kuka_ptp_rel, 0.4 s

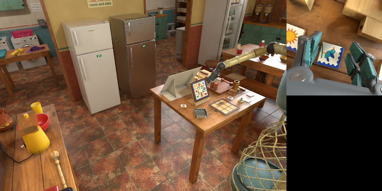R joints 79 42 74 88 56 52 66, 892 -238 34, 45 -2 -89, -6 -100 -1, 64. Torso joints 829. Base. Camera -76 1477 1001, 68 -51 -53, -62 -78 -5

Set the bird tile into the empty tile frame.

PTP_REL {A1 -0.09, A2 -0.16, A3 -0.05, A4 -0.21, A5 0.05, A6 -0.12, A7 0.00}
GRIP(23.5)
